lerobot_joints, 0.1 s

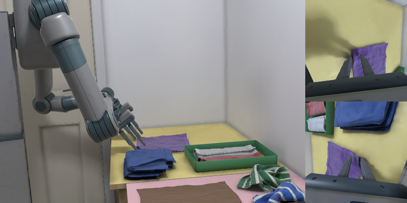R joints 17 16 -76 111 -15 -100 -2, 426 -35 795, 56 -15 -82, -79 21 -58, 32. L joints -7 21 -26 117 5 -68 -71, 480 169 793, 55 -15 -82, 79 -21 57, 32. Torso joints 866. Base. Camera -20 -1510 1267, 33 93 -17, 94 -34 -5
{"right_j1.pos": 17.5, "right_j2.pos": 15.9, "right_j3.pos": -75.7, "right_j4.pos": 111.2, "right_j5.pos": -14.6, "right_j6.pos": -99.7, "right_j7.pos": -2.5, "right_grip.pos": 25, "left_j1.pos": -7.4, "left_j2.pos": 21.1, "left_j3.pos": -26.0, "left_j4.pos": 117.4, "left_j5.pos": 4.7, "left_j6.pos": -67.5, "left_j7.pos": -71.2, "left_grip.pos": 25, "t1.pos": 865.7, "forward.pos": 0.0, "left.pos": 0.0, "turn_left.pos": 0.0}

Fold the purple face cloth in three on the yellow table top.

{"right_j1.pos": 16.9, "right_j2.pos": 15.5, "right_j3.pos": -76.2, "right_j4.pos": 113.2, "right_j5.pos": -15.5, "right_j6.pos": -102.1, "right_j7.pos": -2.7, "right_grip.pos": 31, "left_j1.pos": -8.8, "left_j2.pos": 21.9, "left_j3.pos": -25.6, "left_j4.pos": 120.2, "left_j5.pos": 4.8, "left_j6.pos": -68.8, "left_j7.pos": -70.9, "left_grip.pos": 32, "t1.pos": 865.8, "forward.pos": 0.0, "left.pos": 0.0, "turn_left.pos": 0.0}
